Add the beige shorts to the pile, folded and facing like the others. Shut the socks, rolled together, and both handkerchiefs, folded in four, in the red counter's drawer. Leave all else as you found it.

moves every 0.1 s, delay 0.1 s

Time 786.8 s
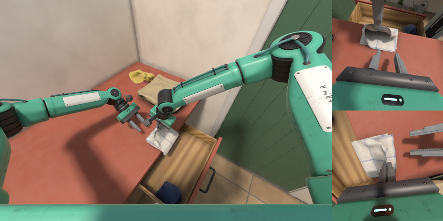C548 R492642345483598511419479556002e582542329 L471646348565561456444500417037e375579309 E500548

L510500491
L513500490e505498505
L516502488e506499505
L518502486
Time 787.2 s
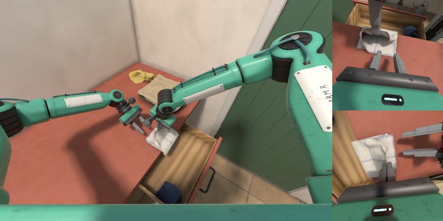C548 R492642345483598511419479556002e582542329 L475647344565561456444500417034e376579310 E500548

L520504485
L519504486
L516505488
L514505490
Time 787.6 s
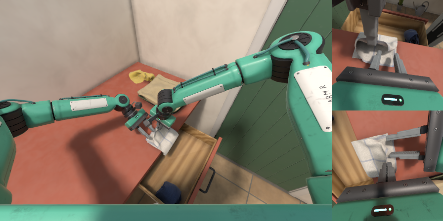C548 R492642345483598511419479556002e582542329 L483649338565561455444500417034e378580311 E500548

L511504492
L507502494
L504501497
hold
